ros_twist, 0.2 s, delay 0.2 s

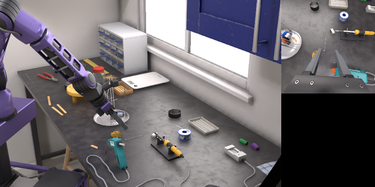R 492 120 86, 41 39 -83, 68 -73 -1, 44. Camera 963 -1132 792, -27 88 -40, 96 29 -2

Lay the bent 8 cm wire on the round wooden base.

twist: {linear: {x: 0.061, y: 0.066, z: -0.055}, angular: {x: 0.08, y: -0.07, z: 0.01}}
gripper: {position: 0.044}
